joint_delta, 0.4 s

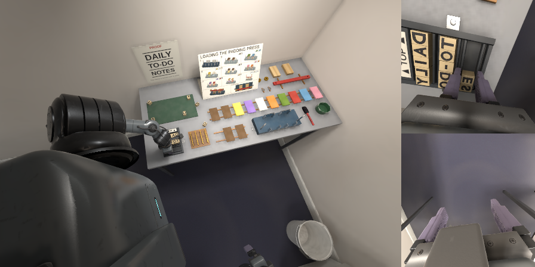R joints -23 14 -13 121 54 -99 -36, 275 -281 971, 0 0 -100, 0 -100 0, 94. L joints -46 37 -3 105 -34 -47 -134, 114 360 833, 0 -1 -100, -18 -98 1, 32. Torso joints 646. Base. Head 66 69. Camera 183 51 1754, 15 33 -93, 91 -41 0

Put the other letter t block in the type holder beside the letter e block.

R500499500499500501499500 L466494569533443501574514 B500500500
